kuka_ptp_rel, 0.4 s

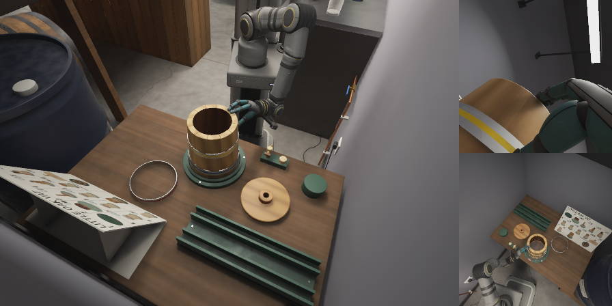R joints -39 58 -17 117 77 -99 -4, 494 -31 971, 66 -72 -23, 17 -15 97, 81, tips 12 -8 104, 20 85 106, 5 85 106. Torso joints 575. Base. Camera 1113 24 1557, -62 -7 -78, -13 99 2

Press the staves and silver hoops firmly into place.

PTP_REL {A1 0.03, A2 -0.12, A3 -0.10, A4 0.02, A5 -0.11, A6 0.09, A7 -0.07}
GRIP(63.3)
SET_thumb({thumb_x 1.1, thumb_y 9.7, thumb_z 0.2})
SET_index({index_x -0.6, index_y -4.1, index_z 0.6})
SET_middle({middle_x 0.0, middle_y -4.6, middle_z -0.1})
